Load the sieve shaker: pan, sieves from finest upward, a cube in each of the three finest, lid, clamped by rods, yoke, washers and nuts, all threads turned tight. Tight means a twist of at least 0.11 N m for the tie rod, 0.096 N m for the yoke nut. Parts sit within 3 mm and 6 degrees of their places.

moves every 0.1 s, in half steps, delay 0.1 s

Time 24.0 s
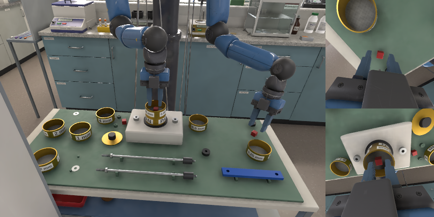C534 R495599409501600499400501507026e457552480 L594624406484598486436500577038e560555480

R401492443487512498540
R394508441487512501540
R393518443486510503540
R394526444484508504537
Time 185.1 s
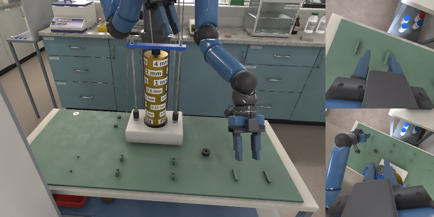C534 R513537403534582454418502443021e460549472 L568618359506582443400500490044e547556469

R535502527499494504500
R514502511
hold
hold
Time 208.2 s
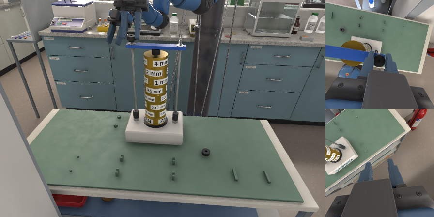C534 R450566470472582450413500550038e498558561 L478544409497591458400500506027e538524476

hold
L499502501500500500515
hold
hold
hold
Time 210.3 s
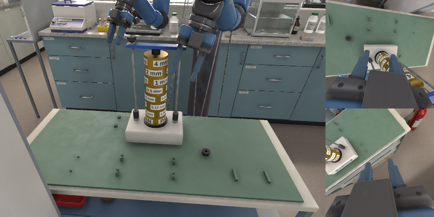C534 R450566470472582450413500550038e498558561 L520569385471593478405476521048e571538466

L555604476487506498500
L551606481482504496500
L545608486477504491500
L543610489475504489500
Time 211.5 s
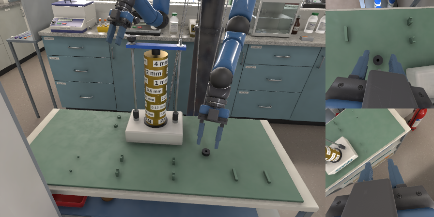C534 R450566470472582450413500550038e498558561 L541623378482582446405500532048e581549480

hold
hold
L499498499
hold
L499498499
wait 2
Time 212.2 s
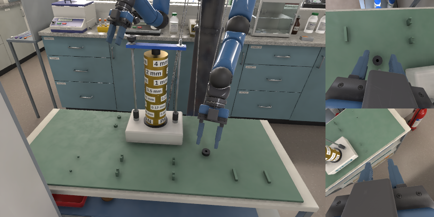C534 R450566470472582450413500550038e498558561 L541623378482582446405500532048e581549480

hold
L503514500
L504528501
L503534500
L501534501
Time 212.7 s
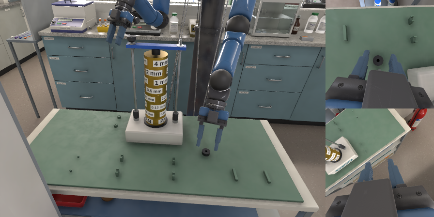C534 R450566470472582450413500550038e498558561 L541627378482582446405500532048e580548478

L501526501
L500514500
L500506500
hold
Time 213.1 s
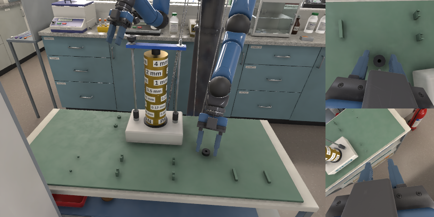C534 R450566470472582450413500550038e498558561 L541632378482582446405500532048e579547475

hold
L500498500500500500460
L500500500500500500460
L500500503500500500460
hold
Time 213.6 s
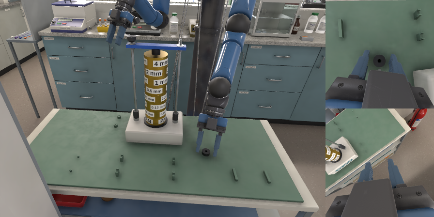C534 R450566470472582450413500550038e498558561 L541632378482582446405500532047e579547475

L500500500
L500500500500500500467
hold
hold
L500496500
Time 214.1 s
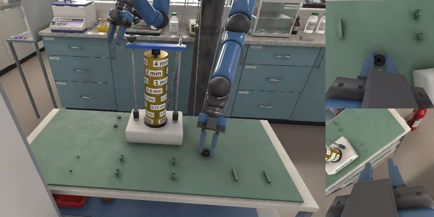C534 R450566470472582450413500550038e498558561 L541632378482582446405500532027e579547476

L500478500
L500456500
L499434504501502501500
L497418506500504503500
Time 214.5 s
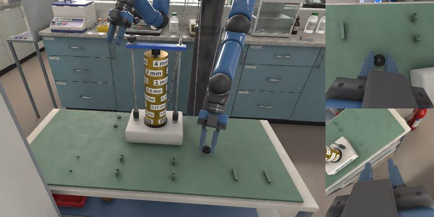C534 R450566470472582450413500550038e498558561 L541625378482582446405500532027e581549480

L496406510500506503500
L493400513501506504500
L490396515501506507500
L490394515501506507500
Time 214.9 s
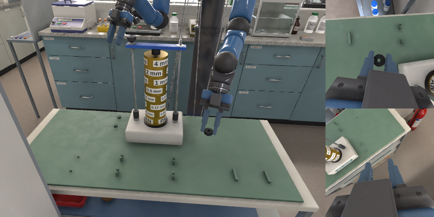C534 R450566470472582450413500550038e498558561 L540604381477582447407497536027e584552486

L491396514501506504500
L490396513501508504500
L487394513500508503500
L486394514499506504500
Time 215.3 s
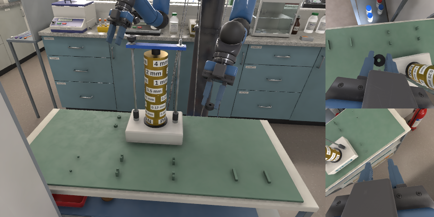C534 R450566470472582450413500550038e498558561 L538581384471581449409493541027e584552486

L484396515500504503500
L480398517499506501500
L474398520497506500500
L472402525499506499500
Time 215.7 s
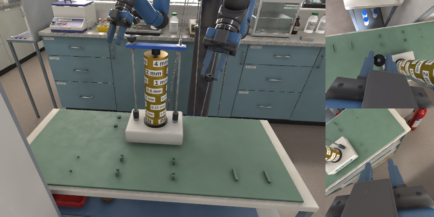C534 R450566470472582450413500550038e498558561 L534558388468580449411492544027e581550481

L463408534499508496500
L453420541497508494500
L440442553499510493500
L436466563500512492500
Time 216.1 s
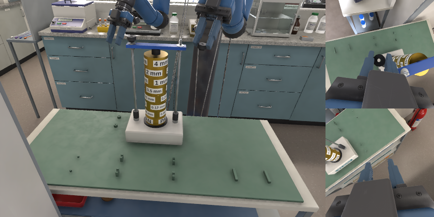C534 R450566470472582450413500550038e498558561 L525540396468580449413496549027e573546477

L443486556501510493500
L457502542501508496500
L477506522500504497500
hold
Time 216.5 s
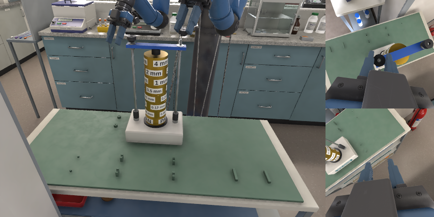C534 R449566470472582450413500550038e498558561 L514537407468582452417500555027e568546480

hold
hold
L501500501
L501504501
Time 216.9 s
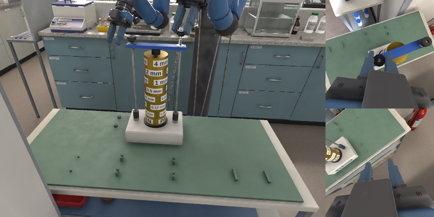C534 R450566470472582450413500550038e498558561 L514538407468582452417500555027e568546480

L501508501
L501510501
L501510501501500501500
L500510500
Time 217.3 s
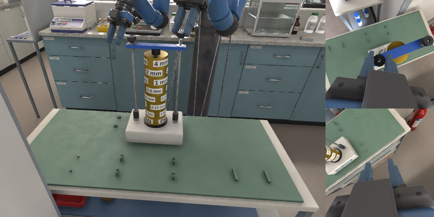C534 R450566470472582450413500550038e498558561 L514540408468582452417500555027e569547482

L500510500
L500510500
L500510500
L501510501
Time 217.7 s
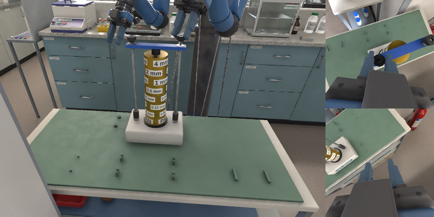C534 R450566470472582450413500550038e498558561 L514542408468582453417500555027e570547483

L501508501
hold
L501500501
hold
hold
L501500501500500500514
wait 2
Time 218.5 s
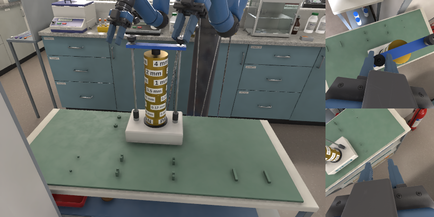C534 R450566470472582450413500550038e498558561 L514543408468582452417500555027e570548483

hold
L500500500
hold
R509494492503490506500 L500486500
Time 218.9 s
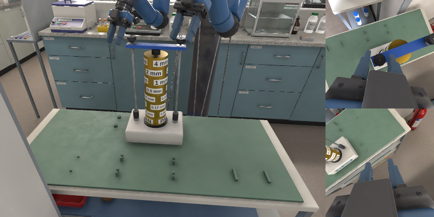C534 R450566470472582450413500550038e498558561 L515544408468582452417500555041e570548483

R521488476508474511500 L500464500
R541478456517452520500 L511468511
R563466435525430528500 L535496533
R576460423528416534500 L556526551501500499540
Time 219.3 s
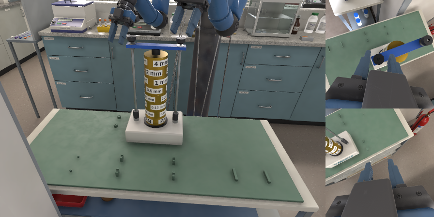C534 R456562463476584451404486524038e496556551 L516538410468582452417500555041e571548483

R578456420528410537500 L567550563501498499540
R580456421525406537500 L572564570500498500540
R580454421522404534500 L573568571500498500540
R577454421518404533500 L570568571500500500540
